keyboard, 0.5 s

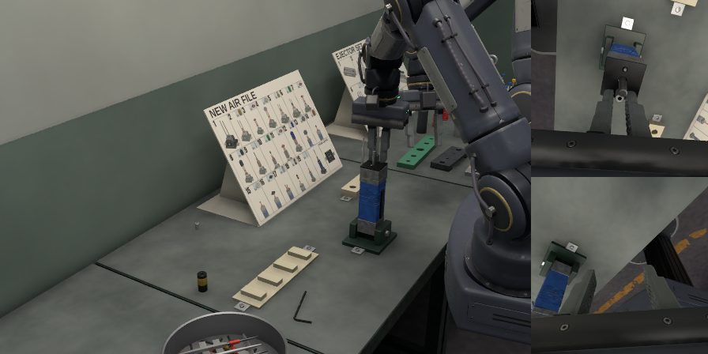R 362 540 1399, 4 94 -34, 99 0 12, 55. L 233 522 1275, 0 100 0, -90 1 45, 14. Base. Camera 721, -1 41 91, 100 2 0

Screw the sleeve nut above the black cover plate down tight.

L> a4 r1 q39 x14
